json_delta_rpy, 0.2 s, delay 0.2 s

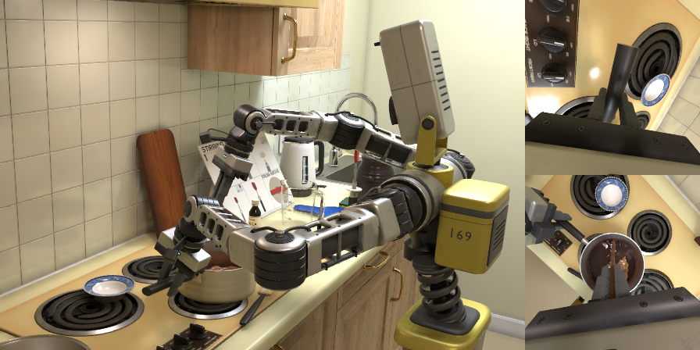R 486 199 241, 24 25 -94, 87 -49 9, 9. L 466 401 93, 42 4 -91, 91 4 42, 23. Base. Camera -375 1341 673, 52 -81 -25, -83 -55 4

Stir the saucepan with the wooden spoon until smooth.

{"right": {"position": {"x": -27.7, "y": -26.0, "z": 2.6}, "rotation": {"roll": -2.2, "pitch": 2.5, "yaw": -0.5}, "grip": 0.00}, "left": {"grip": 0.16}}
